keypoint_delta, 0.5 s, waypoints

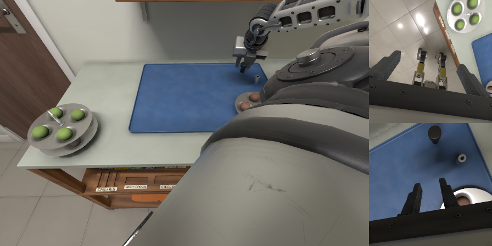R 235 357 577, 9 90 43, 98 0 -20, 35. L -395 47 106, 0 100 0, 63 0 78, 110. Base. Head -51 52. Camera 481, 0 79 62, 100 0 0

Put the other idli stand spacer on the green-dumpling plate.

R576550550559501500533502449 L500500500 B500500500 E499500
